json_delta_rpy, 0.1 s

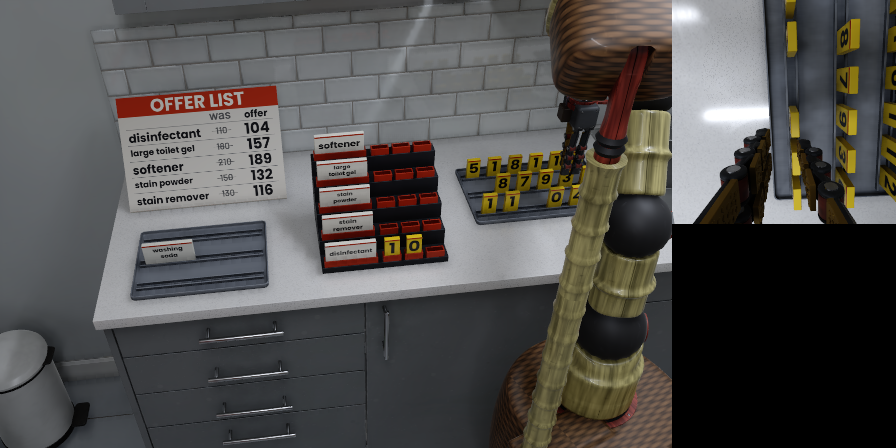R 493 -308 155, 1 1 -100, 94 -35 1, 26. Base. Camera -540 814 1142, 70 -33 -63, -45 -89 -3

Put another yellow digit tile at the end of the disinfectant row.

{"arm": {"position": {"x": -0.8, "y": -14.2, "z": -9.7}}}
